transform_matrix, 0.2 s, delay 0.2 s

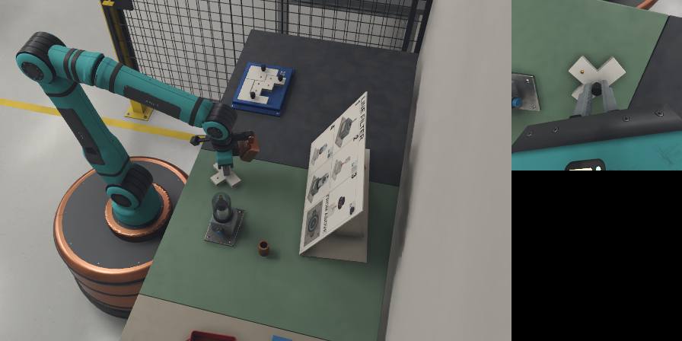R 459 -10 882, 0 0 -100, -40 92 0, 18. Base. Camera 899 -1000 2285, -20 57 -80, 96 28 -4
matrix: -0.918 -0.398 0.002 0.459 -0.398 0.918 -0.001 -0.010 -0.001 -0.002 -1.000 0.882; gripper: 0.018
base: 0.000 0.000 0.000

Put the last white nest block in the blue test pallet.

matrix: -0.918 -0.397 0.002 0.459 -0.398 0.918 -0.001 -0.010 -0.002 -0.002 -1.000 0.898; gripper: 0.001
